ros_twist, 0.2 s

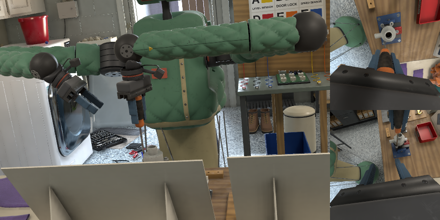R 552 -193 244, 0 71 -70, 100 0 0, 55. L 622 -43 217, 0 0 -100, 90 -43 0, 29. Camera 1869 259 584, -95 -17 -27, -14 98 -12

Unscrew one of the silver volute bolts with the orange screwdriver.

right_twist: {linear: {x: 0.000, y: 0.000, z: 0.000}, angular: {x: 0.00, y: 0.00, z: 0.00}}
right_gripper: {position: 0.055}
left_twist: {linear: {x: -0.002, y: 0.000, z: 0.001}, angular: {x: 0.00, y: 0.00, z: 0.17}}
left_gripper: {position: 0.000}
